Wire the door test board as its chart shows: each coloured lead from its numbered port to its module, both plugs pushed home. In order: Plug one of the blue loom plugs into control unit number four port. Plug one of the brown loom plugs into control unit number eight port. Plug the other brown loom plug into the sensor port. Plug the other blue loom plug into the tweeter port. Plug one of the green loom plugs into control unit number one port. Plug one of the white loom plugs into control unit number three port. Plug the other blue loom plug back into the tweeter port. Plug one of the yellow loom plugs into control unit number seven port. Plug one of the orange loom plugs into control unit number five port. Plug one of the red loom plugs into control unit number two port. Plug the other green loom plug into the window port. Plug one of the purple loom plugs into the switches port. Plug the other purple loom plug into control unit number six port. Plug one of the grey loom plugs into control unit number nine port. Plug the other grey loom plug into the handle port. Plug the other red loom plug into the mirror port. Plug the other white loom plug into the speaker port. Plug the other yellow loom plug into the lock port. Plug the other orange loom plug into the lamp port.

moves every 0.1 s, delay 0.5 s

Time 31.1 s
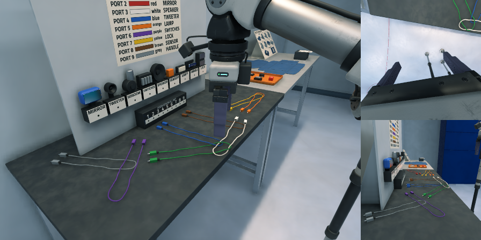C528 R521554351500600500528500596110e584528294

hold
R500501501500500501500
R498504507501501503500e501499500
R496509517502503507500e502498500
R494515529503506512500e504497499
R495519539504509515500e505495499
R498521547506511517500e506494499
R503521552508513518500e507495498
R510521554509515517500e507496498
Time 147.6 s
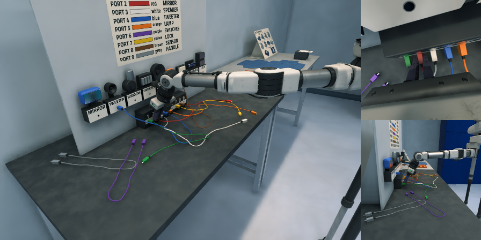C528 R467614474465589528562500578012e570556421

R501499499500500500515
hold
hold
R501499499
hold
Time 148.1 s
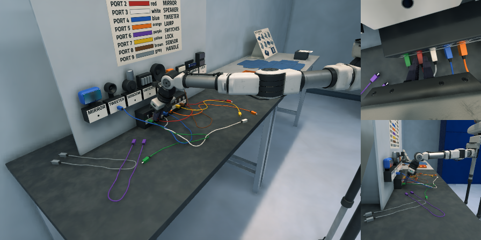C528 R467614474463588529562500578012e570556417

hold
R503494498
R506483495
R515470491500499500500
R526461487500496500500e509470460
R538464486500490500500e515461453
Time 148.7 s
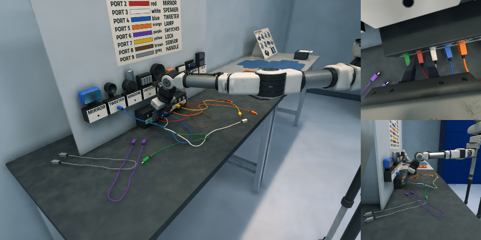C528 R467614473463588529562500578027e570556417

R549476489500481499500
R557490492500473499500
R560496494500470499500
R561498495500469499500e515471484
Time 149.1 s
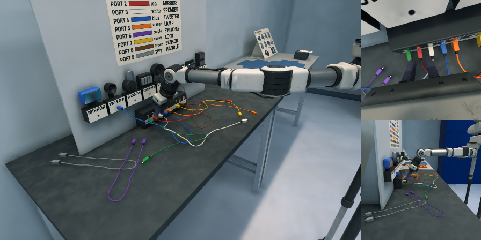C528 R472606471463588528561500579027e571552411

R561498495500468499500e510483490
R560497495500467500500e506494492
R560497494500468500500e503496498
R561497494500468499500e499502501
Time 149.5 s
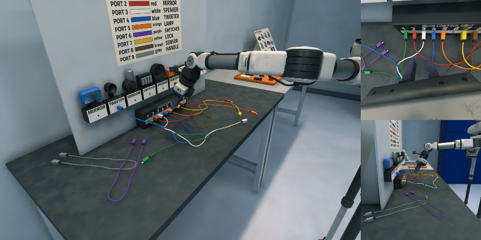C528 R492597467456588517536500593027e579536393

R562497495499468499500e495505506
R563498496499467499500e494500511
R563497496499467500500e495493515
R555497496500472500500e496493515
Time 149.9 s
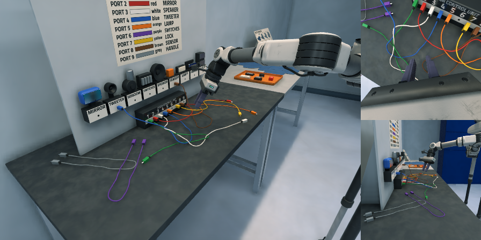C528 R514596466453588499497500600027e585527388

R541498497500480499500e497495511
R523499498500488499500
R510500500499494499500
hold
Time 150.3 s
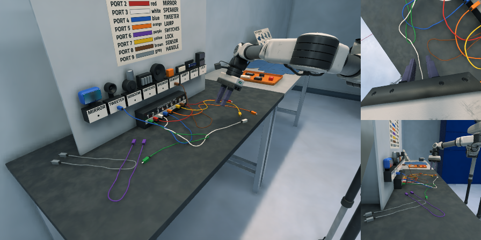C528 R543594464459588476448500586027e584527389

hold
hold
B500501500
B501504500
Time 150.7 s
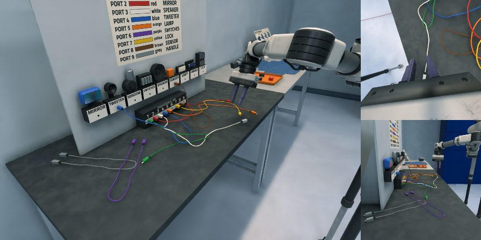C528 R557593463466588467429499571027e583525393

B503508500
B505513500
B506517501
B507521501
B508525501
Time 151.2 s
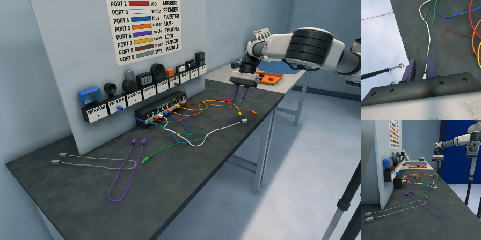C528 R558593463468588466428500569027e582525394

B510529500
B511532500
B512535500
B513538501
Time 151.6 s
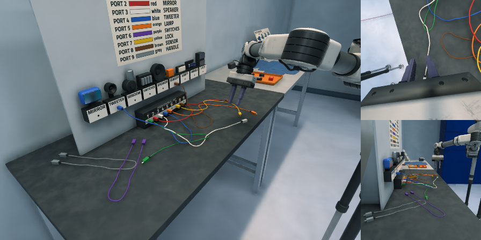C528 R553593460468588466428500569027e578525391

B514541501
B514543501
B515544501
B515545501
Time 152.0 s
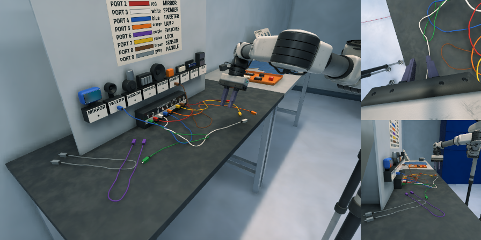C528 R543593454468588466428500569027e568525385

B516546501
B516546501
B516546501
B515546501
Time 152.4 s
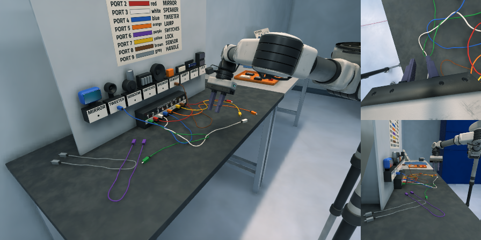C528 R528593444468588466428500569027e553525375

B515545501
B515543501
B515541501
B514539500
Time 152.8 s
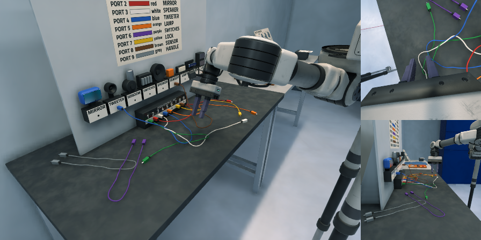C528 R511593433468588466428500569027e536525364

B512537500
B511534501
B510531501
B510527501
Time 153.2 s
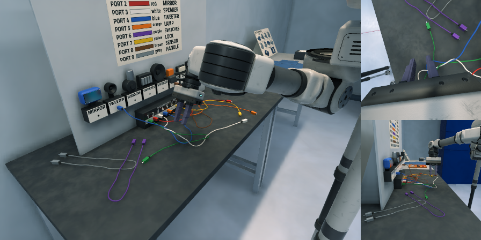C528 R496593423468588466427500569027e519525353

B508524500
B507520500
B505515500
B504511500
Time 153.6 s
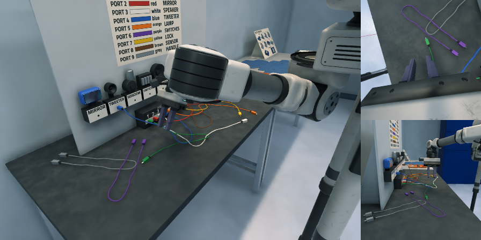C528 R480593412468588465427500569027e506525344

B502506500
hold
hold
R498509501500497500500
